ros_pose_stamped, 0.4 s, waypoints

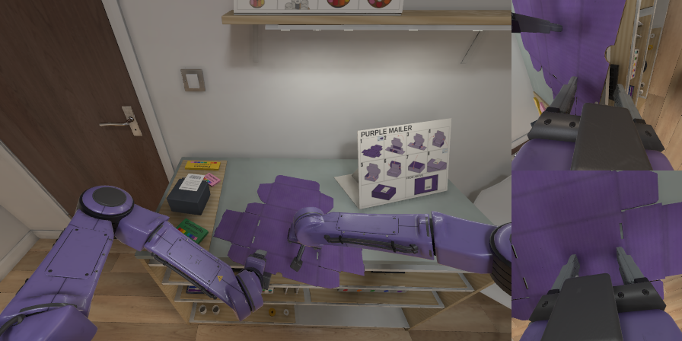R 531 -40 839, 37 -1 -93, -4 -100 0, 71. L 426 84 819, 67 -2 -75, -74 3 -67, 70. Base. Head 14 41. Camera 131 20 1466, 74 19 -65, 24 -97 0
right_pose: {position: {x: 0.5310, y: -0.0397, z: 0.8392}, orientation: {x: 0.982, y: -0.017, z: 0.190, w: 0.004}}
right_gripper: {position: 0.0710}
left_pose: {position: {x: 0.4262, y: 0.0835, z: 0.8192}, orientation: {x: -0.647, y: 0.674, z: -0.256, w: 0.248}}
left_gripper: {position: 0.0699}
base: {forward: 0.0000, left: 0.0000, turn_left: 0.000}
head: {pan: 0.247, tilt: 0.707}

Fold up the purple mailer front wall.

right_pose: {position: {x: 0.5313, y: -0.0397, z: 0.8364}, orientation: {x: 0.982, y: -0.017, z: 0.189, w: 0.005}}
right_gripper: {position: 0.0712}
left_pose: {position: {x: 0.4524, y: 0.0859, z: 0.8284}, orientation: {x: -0.650, y: 0.671, z: -0.255, w: 0.249}}
left_gripper: {position: 0.0559}
base: {forward: -0.0001, left: 0.0000, turn_left: 0.000}
